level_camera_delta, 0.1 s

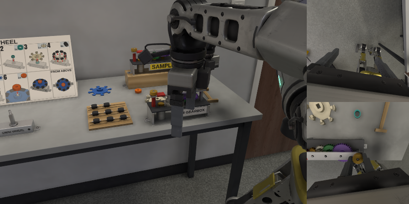R 194 414 946, 0 100 0, 88 0 48, 29. L 66 285 481, 0 100 0, 34 0 94, 110. Base. Camera 542, 0 46 89, 100 0 0

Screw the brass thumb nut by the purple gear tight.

R500500501500554500471 L500500500 B500500500
